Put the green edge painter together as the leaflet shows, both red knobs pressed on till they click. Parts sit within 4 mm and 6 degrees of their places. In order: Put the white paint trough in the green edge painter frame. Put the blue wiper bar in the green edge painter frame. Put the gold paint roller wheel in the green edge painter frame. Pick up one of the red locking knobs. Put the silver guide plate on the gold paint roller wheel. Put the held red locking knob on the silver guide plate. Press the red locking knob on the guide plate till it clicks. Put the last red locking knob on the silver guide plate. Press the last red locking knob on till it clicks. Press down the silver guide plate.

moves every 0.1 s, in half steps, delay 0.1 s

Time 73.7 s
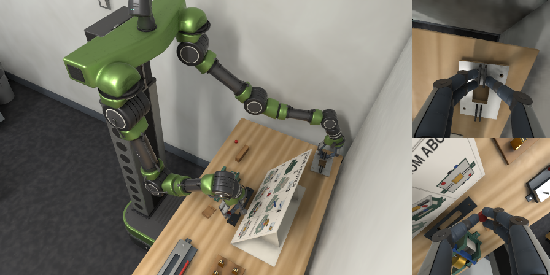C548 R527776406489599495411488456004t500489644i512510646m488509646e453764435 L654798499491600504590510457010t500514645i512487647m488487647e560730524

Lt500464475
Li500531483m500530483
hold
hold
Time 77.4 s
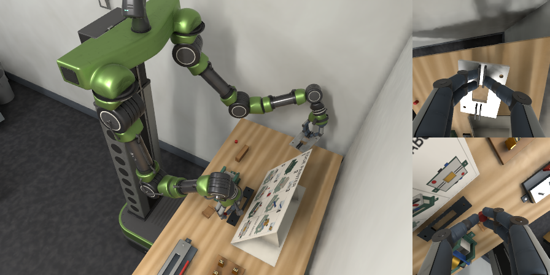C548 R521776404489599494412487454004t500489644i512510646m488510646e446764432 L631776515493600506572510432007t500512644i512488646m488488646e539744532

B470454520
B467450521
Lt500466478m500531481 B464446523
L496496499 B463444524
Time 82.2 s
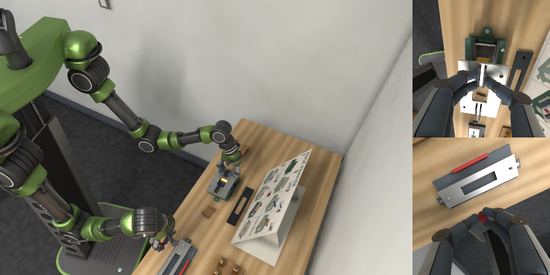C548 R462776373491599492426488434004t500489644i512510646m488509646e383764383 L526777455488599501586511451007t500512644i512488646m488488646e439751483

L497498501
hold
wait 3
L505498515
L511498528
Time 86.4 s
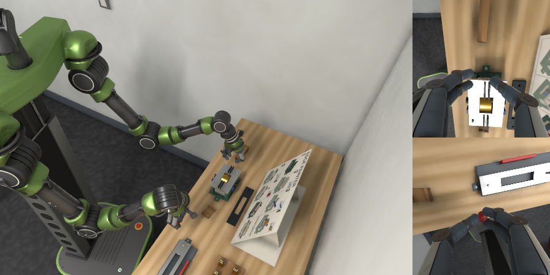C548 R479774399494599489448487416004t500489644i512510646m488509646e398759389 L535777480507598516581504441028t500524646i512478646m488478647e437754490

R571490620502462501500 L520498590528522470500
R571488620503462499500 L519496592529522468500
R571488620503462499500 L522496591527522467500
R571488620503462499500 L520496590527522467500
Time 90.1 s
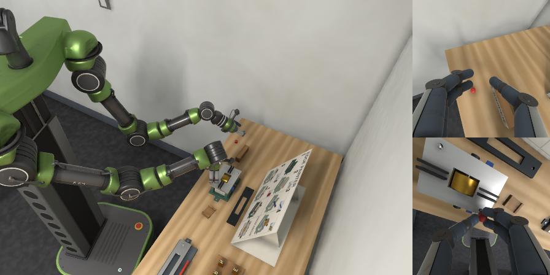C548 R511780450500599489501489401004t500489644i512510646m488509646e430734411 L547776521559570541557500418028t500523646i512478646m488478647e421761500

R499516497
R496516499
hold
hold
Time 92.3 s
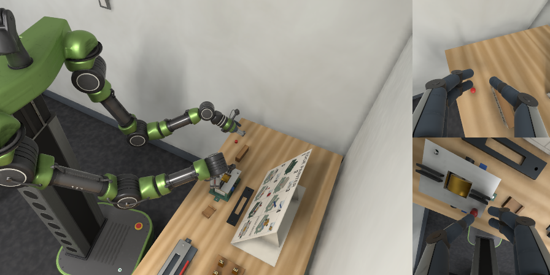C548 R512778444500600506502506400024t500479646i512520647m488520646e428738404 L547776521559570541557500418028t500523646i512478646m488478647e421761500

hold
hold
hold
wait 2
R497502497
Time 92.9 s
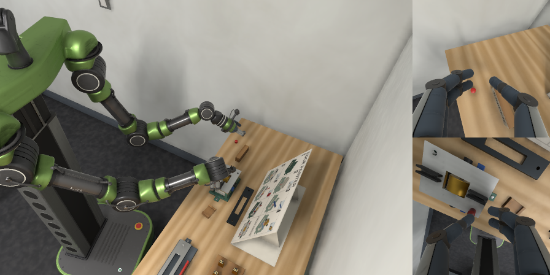C548 R512778443500600509502509400024t500479646i512520647m488520646e428738402 L547776521559570541557500418028t500523646i512478646m488478647e421761500

R497506497
R497514497
R497520497
R499522497
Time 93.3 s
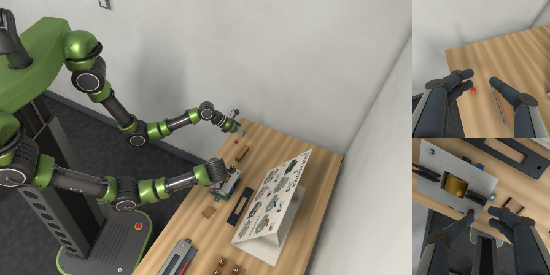C548 R512780443500600509502509400023t500480645i512520647m488520646e428738402 L546776521559570541557500418028t500523646i512478646m488478647e421761500

R497530497
R497536497t500498501
R498542495
R498542495
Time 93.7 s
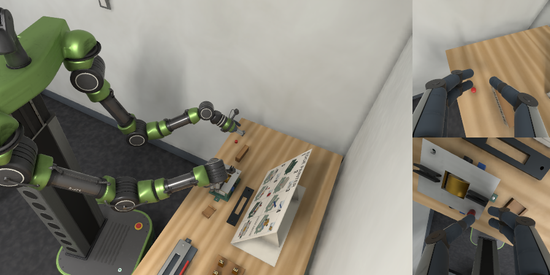C548 R512780444501599511502511401022t500481644i512520647m488520646e428738402 L546775521559570541557500418028t500523646i512478646m488478647e421761500

Rt500497503
Rt500496504
hold
Rt500495505
Rt500494505
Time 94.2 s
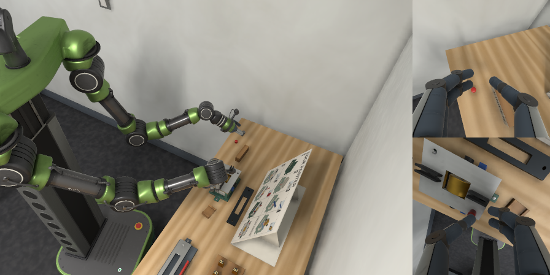C548 R512780444501599512503512401021t500481644i512520647m488520646e428738402 L546775521559569541557500418028t500523646i512478646m488478647e422761500

R498530493
R498516495t500493504
R498502499490502503500t500493504
R497492508487502501500
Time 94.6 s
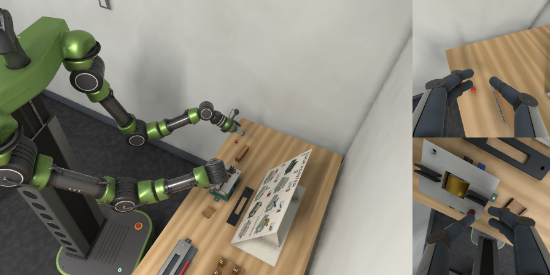C548 R512780443501599512502512401023t500480646i512520647m488520646e428738402 L546775521559570541557500418028t500523646i512478646m488478647e422761500

R498488518483502500500
R496488528481502499500
R495492532479500499500t500499500
R495500530481500499500t500503498
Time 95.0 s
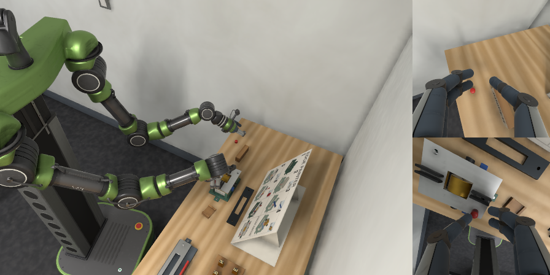C548 R512779447500600501501501400028t500475649i512520647m488520646e429736406 L547776522559570541557500418028t500523646i512478646m488478647e421761500

R496514522485500499500t500514497i500495500m500496501
R498526512492500499500t500512498
R499526504i500494500m500496501
R498518499t500507500i500494500m500494500
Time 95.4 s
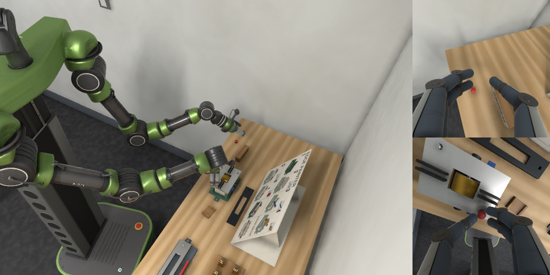C548 R512781450500600495501495400013t500486646i512516647m488517647e430735409 L546776521559570541557500418028t500523646i512478646m488478647e421761500

Rt500501500i500494500m500494500
Rt500501499i500494499m500493499
R497502497i500499500m500493500
Rt500506498i500498499m500498499
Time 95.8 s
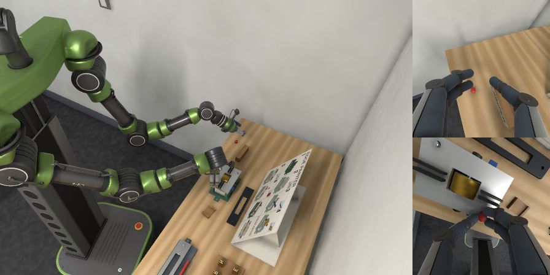C548 R512783450500600494502494400007t500487646i512511647m488511647e429735409 L546776521559570541557500418028t500523646i512478646m488478647e421761500

Rt500510497i500496498m500497498
Rt500512496i500493497m500495497
Rm500494497
Rm500493497
Ri500492497
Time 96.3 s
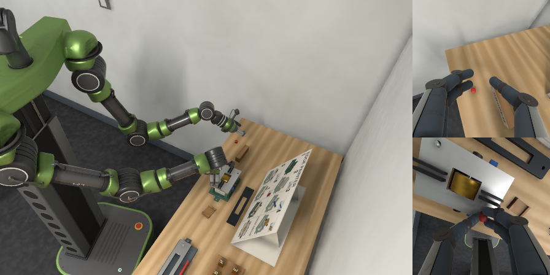C548 R512783450500600495502495400005t500489646i512511647m488511647e429735409 L546776522559570541557500418028t500523646i512478646m488478647e421761500

hold
hold
R497496497
R497494497
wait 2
R497498497t500508497i500495498m500495498
R497500497t500503499i500498499m500498499
Rt500499500i500501500m500501500
Rt500498500i500502500m500502500
Rt500497500i500503500m500504500
Rt500496500i500504500m500505500
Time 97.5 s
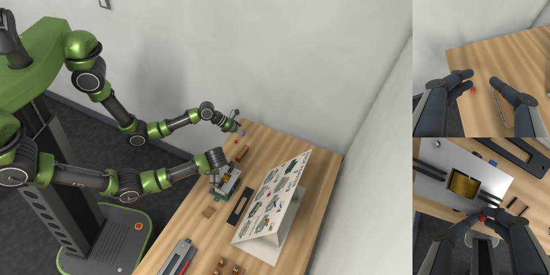C548 R512783450500600495501495400010t500486646i512513647m488513647e429735409 L546776521559570541557500418028t500523646i512478646m488478647e421761500

Rt500491500i500507500m500507500
Rt500490500
Rt500491500
R498488499 L498498499499502504500
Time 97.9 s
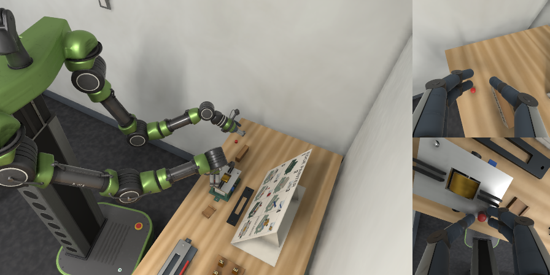C548 R512783450500600495501495400024t500478645i512519647m488519647e429735409 L546776521559570541557500418028t500523646i512478646m488478647e421761500

R498468499t500496500 L498498499497504509500
R496456488500500494500t500501500 L500498500495508519500
R489460466502500484500t500503500 L500496500492512527500
R481476442502498471500t500504500 L499494502489514534500
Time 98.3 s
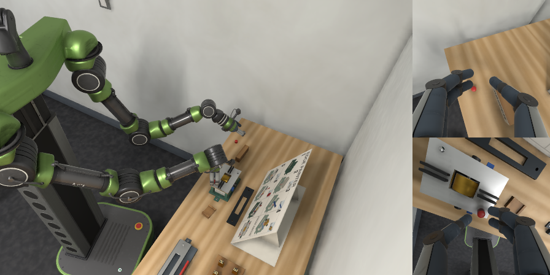C548 R511778448504600495501495400027t500476646i512520647m488520647e428737408 L547776522554576537553503416028t500523646i512478646m488478647e426759501

R473490422503498463500 L497494501490516539500
R470496412503498458500 L497494501489516541500
R470498408503498456500 L499496502489516541500
R471498406502498454500 L499496504489516541500
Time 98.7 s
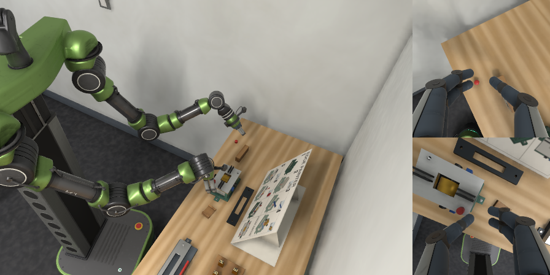C548 R509776436523597497501496400024t500479646i512520647m488520647e418747402 L546776522540587528545508411028t500523646i512478646m488478647e434755504

R471500406502498454500 L499496504489516541500
R470500408502496454500 L499496504489516541500
R470500408504496455500 L498496506489516541500
R473498407504498455500 L495496507489516541500
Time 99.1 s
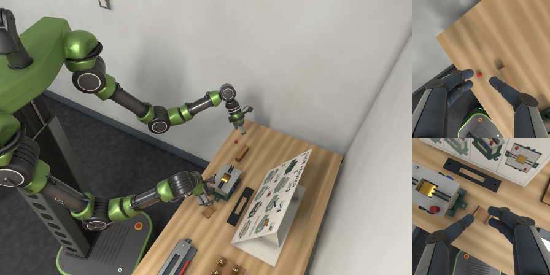C548 R504776419552586500503498400024t500479646i512520647m488520647e396760392 L546776522518597519533512406028t500523646i512478646m488478647e449744509

R473498407504498455500 L493496508490514539500
R472500409501498456500 L493502508490512533500
R473500411501498456500 L493516506494508521500
R475500423502498460500 L494526504496504511500
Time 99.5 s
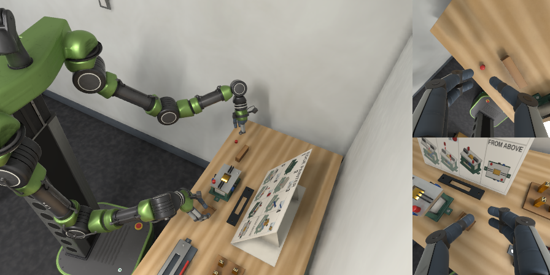C548 R501776405570572502504499400024t500479646i512520647m488520647e383764388 L545776524501599513524512404028t500523646i512478646m488478647e457736512

R480500437503500469500 L496526500
R486500457501500479500 L498520499
L498514499
L498510499
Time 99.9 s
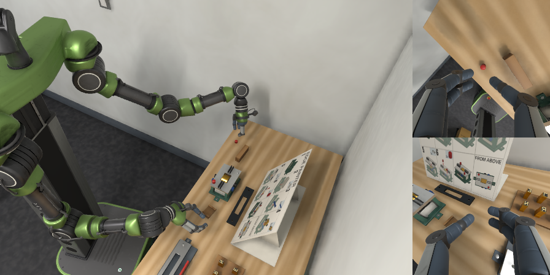C548 R498776395581558504505500400024t500479646i512520647m488520647e371766387 L545781524497599512522512403028t500523646i512478646m488478647e459734513

R499500497501500498500 L498506499
L498504499
hold
L496500499
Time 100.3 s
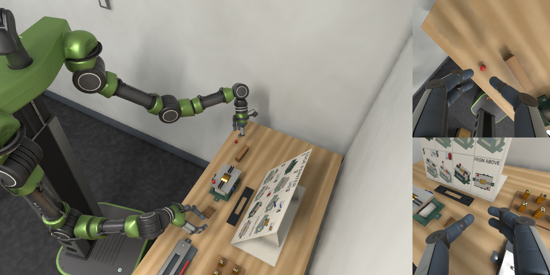C548 R498776395582558504505500400024t500479646i512520647m488520647e371766387 L545782524497599512522512403028t500523646i512478646m488478647e459734513

hold
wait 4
L496514499
L494532498
L494554500
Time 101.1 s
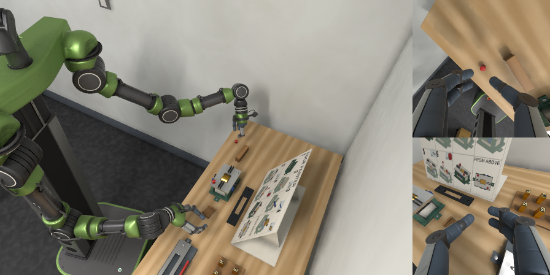C548 R498776395582558504505500400024t500479646i512520647m488520647e371766387 L545784524498599512522512403028t500523646i512478646m488478647e458734513

L494562500502502501500
L494560500
L494552498
L496540499
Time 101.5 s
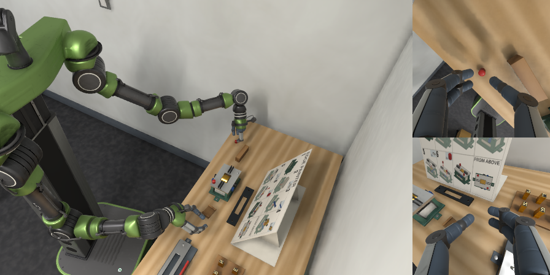C548 R499776395582558504505500400024t500479646i512520647m488520647e371766387 L544794524497599512522513403028t500523646i512478646m488478647e458735513

L496530499t500495500i500504500m500504500
L496520499i500505500m500505500
L498512499t500494500m500505500
L498506499t500494500i500505500m500505500
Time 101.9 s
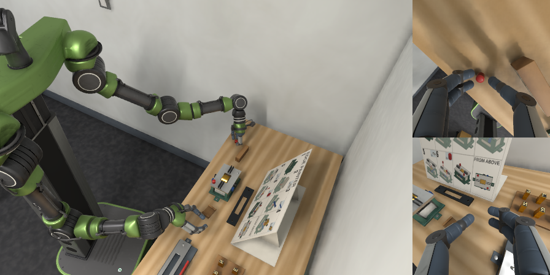C548 R499776395582558504505500400024t500479646i512520647m488520647e371766387 L544800524497599512521513403020t500519646i512482646m488482647e458735513

Lt500495500i500505500m500505500
Lt500495500i500505500m500505500
Lt500495500i500505500m500505500
R498498499 Lt500495500i500505500m500505500
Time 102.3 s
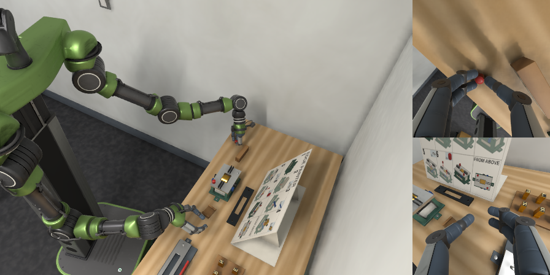C548 R498776395582558504505500400024t500479646i512520647m488520647e371766387 L544800524497599512521512403009t500513645i512487647m488487647e458735513

Lt500499500i500501500m500501500
Lt500494497i500505498m500505498
Lt500489494i500509495m500509495
Lt500486493i500511495m500512495
